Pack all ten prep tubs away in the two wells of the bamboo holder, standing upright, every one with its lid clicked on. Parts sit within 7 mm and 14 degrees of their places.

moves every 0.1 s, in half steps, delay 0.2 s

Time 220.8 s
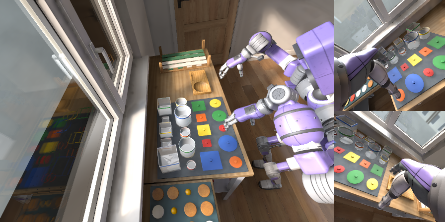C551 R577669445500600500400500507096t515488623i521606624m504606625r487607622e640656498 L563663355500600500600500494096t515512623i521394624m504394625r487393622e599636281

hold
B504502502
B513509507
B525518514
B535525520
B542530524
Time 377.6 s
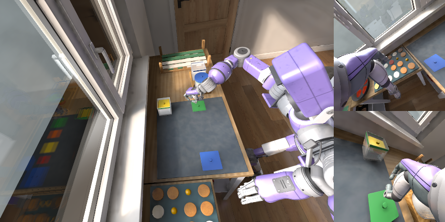C551 R519713439496600502420496559008t518530606i518563608m507543574r490540566e598657473 L555644281500600500600500505096t515512623i521394624m504394625r487393622e611642231

R532520502500502498500
R514512501
hold
hold
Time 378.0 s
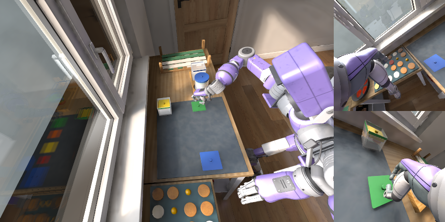C551 R527717439497600502420496560008t518530606i518563608m507543574r490540566e604659475 L555644281500600500600500505096t515512623i521394624m504394625r487393622e611642231

hold
R500510500t500498500i500502499
R500520500
R500528500
R498528500
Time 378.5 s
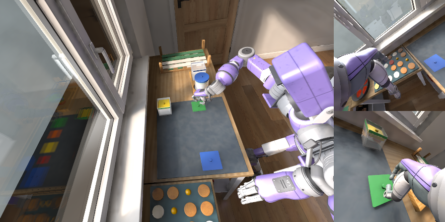C551 R528718439497600502420496560008t518530606i518564608m507543574r490540566e604659475 L555644281500600500600500505096t515512623i521394624m504394625r487393622e611642231

R500528498
R500524500
R500516500
R500510500
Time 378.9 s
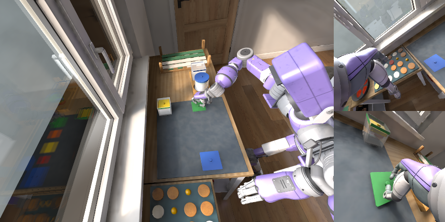C551 R528725439497600502420496560011t518529606i518565607m507543574r490540566e603660474 L555644281500600500600500505096t515512623i521394624m504394625r487393622e611642231

hold
R500504500i500500501
hold
Rt500500501
Rt500502501i500497500
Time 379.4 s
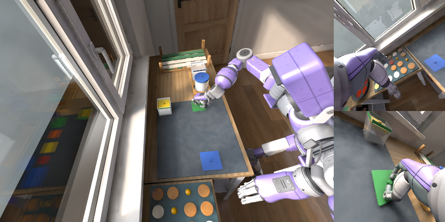C551 R528726439497600502420496560010t518529606i518565608m507543574r490540566e602661474 L555644281500600500600500505096t515512623i521394624m504394625r487393622e611642231

Rt499504501i500495500
hold
Rt500504500i501495500
Ri500499500
Rt501498500
Rt500500499i500497498m500500499r500500499
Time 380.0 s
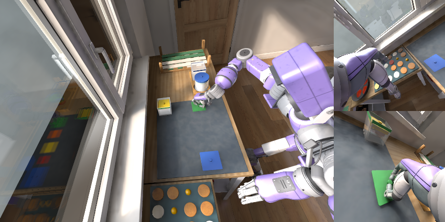C551 R528726439497600502420496560005t517532605i518560607m507543574r490541566e602661474 L555644281500600500600500505096t515512623i521394624m504394625r487393622e611642231

Rt501503498i501495497m500500497r500500497
R500502500t501504499i501495498
R500500500t501505499i501495498m500500497r500500497
R498498500i501494498m500500497r500500497
R494490501m500500497
R484478499m500500497r500500497
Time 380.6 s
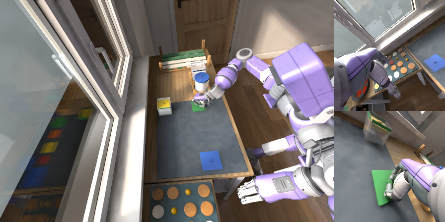C551 R528726439497600502420496560003t518533606i518559607m507543570r490541562e602661474 L555644281500600500600500505096t515512623i521394624m504394625r487393622e611642231

R464464497
R443452497i501494497m500500497r500501497
R419440497e447472478
R405434496m500500497r500501498e437466468
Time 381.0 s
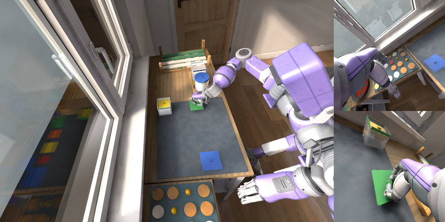C551 R520720439497600502420496560003t518533606i518559608m507543566r490541559e598659473 L555644281500600500600500505096t515512623i521394624m504394625r487393622e611642231

R395432494e429468458
R389436493m500501498r500501499e426468449
R387444493
R385452495
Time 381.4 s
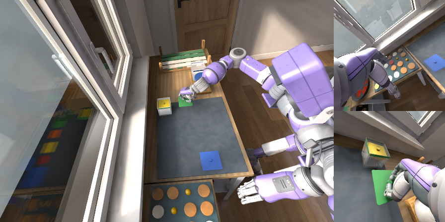C551 R502707438498600502420497560003t518533606i518559608m507543564r490542557e587653467 L555644281500600500600500505096t515512623i521394624m504394625r487393622e611642231

R385466495
R395478494
R419490497
R441498499
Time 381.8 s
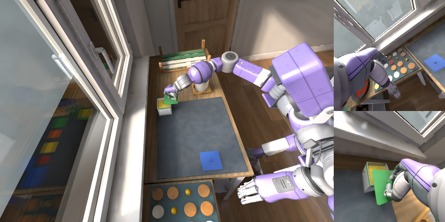C551 R476698437498600502420497560004t518533606i518559608m507544563r490543556e568649449 L555644281500600500600500505096t515512623i521394624m504394625r487393622e611642231

R465502500
R484504499
R496504501
hold
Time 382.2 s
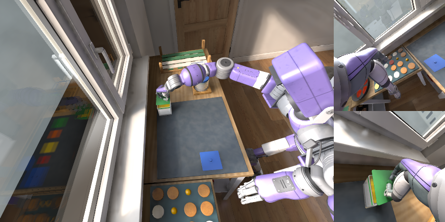C551 R467698436497600502420497560004t518533606i518559608m507544563r490543556e562650441 L555644281500600500600500505096t515512623i521394624m504394625r487393622e611642231

hold
hold
R500508500500498500500
R500516502500496500500
R502522502500496500500t499505497m500501500r500501499
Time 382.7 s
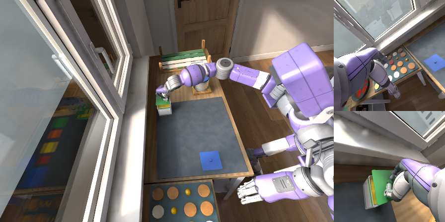C551 R467698437497600502420496560004t518533606i518559608m507544563r490543556e562651441 L555644281500600500600500505096t515512623i521394624m504394625r487393622e611642231

R502522500500496500500
R500520500
R500516500
R500512500
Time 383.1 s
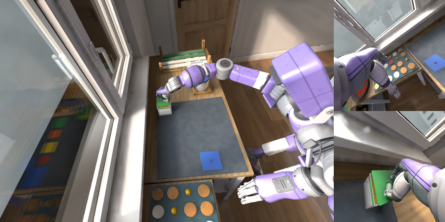C551 R467702437497600502418496558004t517533606i518559608m507545563r490544556e562653442 L555644281500600500600500505096t515512623i521394624m504394625r487393622e611642231

R500508500
R500508500
R500510500
R500516500
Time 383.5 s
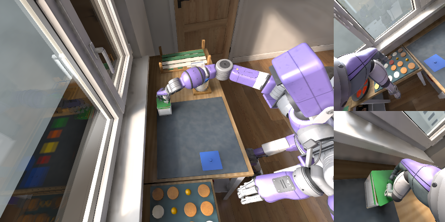C551 R467705437497600502418496558004t517533606i518559608m507545563r490544556e562653442 L555644281500600500600500505096t515512623i521394624m504394625r487393622e611642231

R500524500
R500528500
R500534502
R500536502t501504499
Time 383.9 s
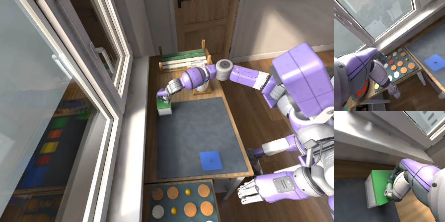C551 R467705437496600502419496558004t517534605i518560607m507545563r490544556e562654442 L555644280500600500600500505096t515512623i521394624m504394625r487393622e611642231

R500538502
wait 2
R500526502t501505499i501491498
R500514502t501506498
R500506502i501490497
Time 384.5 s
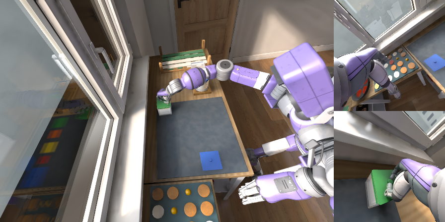C551 R467706437495600502419495558004t517534604i518561606m507545563r490544556e562654442 L556644280500600500600500505096t515512623i521394624m504394625r487393622e611642231

R500498500i502491497
R500496500
R500494500
R500486500
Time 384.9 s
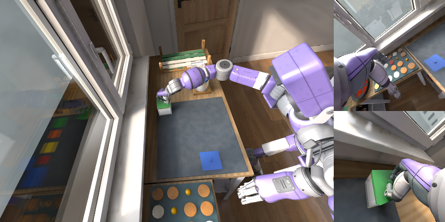C551 R467705437497600502418496558004t517534605i518560607m507545563r490544556e562654442 L555644280500600500600500505096t515512623i521394624m504394625r487393622e611642231

R500476500
R500472500
R500474500
R500476500
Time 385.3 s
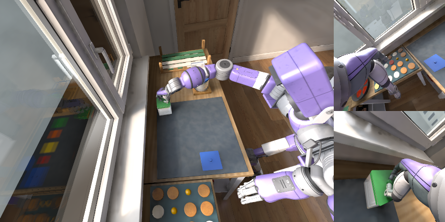C551 R467703437497600502418496558004t518533606i519559608m507545563r490544556e562653442 L555644281500600500600500505096t515512623i521394624m504394625r487393622e611642231

R500484498
R500492498
R500496500
hold
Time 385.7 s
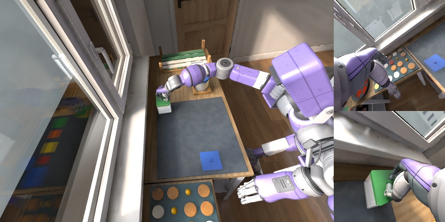C551 R467699437497600502418496558004t518534606i519559608m507545563r490544556e562651442 L555644281500600500600500505096t515512623i521394624m504394625r487393622e611642231

hold
R502498500
R504496503
R508494510
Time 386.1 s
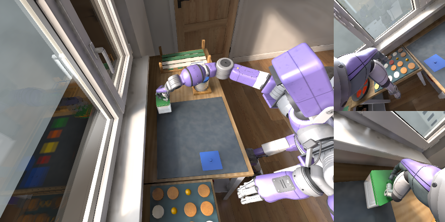C551 R467699437497600502418496558004t518533606i519559608m507545563r490544556e562651442 L555644281500600500600500505096t515512623i521394624m504394625r487393622e611642231

R515490517
R523486527
R530480536
R539474550e539482544
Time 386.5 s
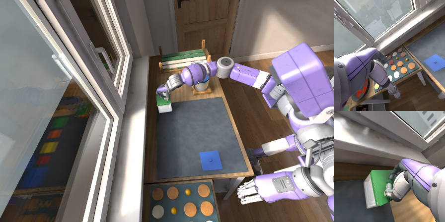C551 R469698439497600502418496558004t518533606i519559608m507545563r490544556e565650446 L555644281500600500600500505096t515512623i521394624m504394625r487393622e611642231

R546472558500502500500
R555468565
R556466568
R556466570
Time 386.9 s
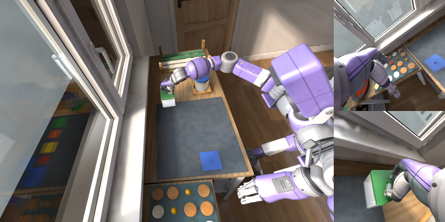C551 R476694449497600503419496558004t518533606i519559608m507545563r490544556e572648453 L555644281500600500600500505096t515512623i521394624m504394625r487393622e610642231

R556466570498502498500
R558466570
R558466570500502500500
R558466570
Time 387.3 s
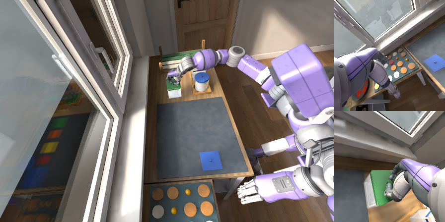C551 R490686465497600502419497559004t518533606i519559608m507545563r490544556e587648466 L555644281500600500600500505096t515512623i521394624m504394625r487393622e610642231

R558466570500502500500
R558466570
R558468572
R558472572
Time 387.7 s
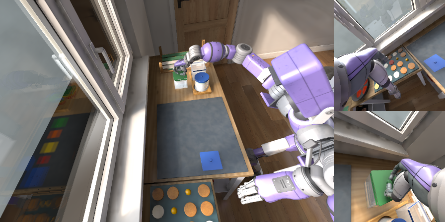C551 R502679480497600502420496560004t518533606i519559608m507545563r490544556e598650472 L555644281500600500600500505096t515512623i521394624m504394625r487393622e610642231

R560478572500502498500
R560482572
R560484572500502500500
R560488572
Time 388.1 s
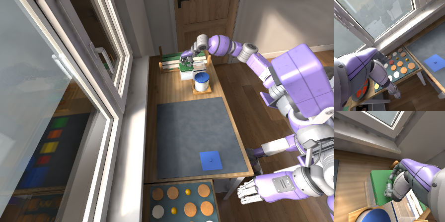C551 R515674495497600502421497561004t518533606i519559608m507545563r490544556e607653476 L555644281500600500600500505096t515512623i521394624m504394625r487393622e610642231

R560492572500502500500
R553496565
R551498563
R541500551500502500500
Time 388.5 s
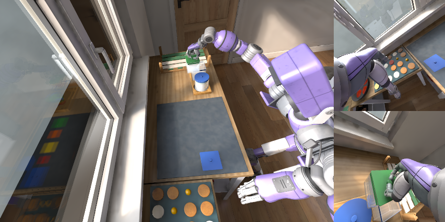C551 R525673508497600502421496561004t518534606i519559608m507545563r490544556e613656477 L555644281500600500600500505096t515512623i521394624m504394625r487393622e610642231

R533502539
R523502527
R513502517
R507502507t502507496
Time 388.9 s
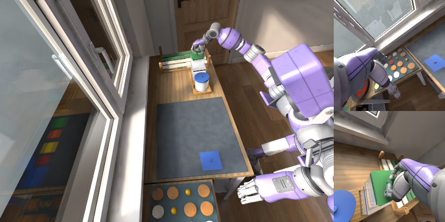C551 R535673520497600501422497562004t518534606i519559608m507545563r490544556e618658478 L555644281500600500600500505096t515512623i521394624m504394625r487393622e610642232

R504502503
hold
hold
hold
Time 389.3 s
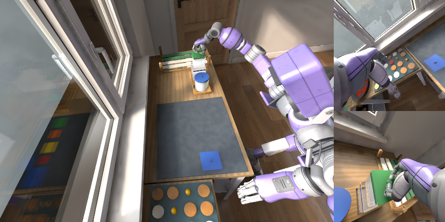C551 R537674522497600502422497562004t518533606i519559608m507545563r490544556e619658478 L555644281500600500600500505096t515512623i521394624m504394625r487393622e610642232

R500504500
R500508498500498500500
R500510498500496500500
R500510498
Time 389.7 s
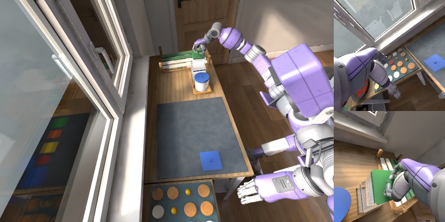C551 R537675522497600502422497562004t519533606i519559608m507545563r490544556e619659478 L555644281500600500600500505096t515512623i521394624m504394625r487393622e610642232

R500512498
R500514500
R500512500
R502510500
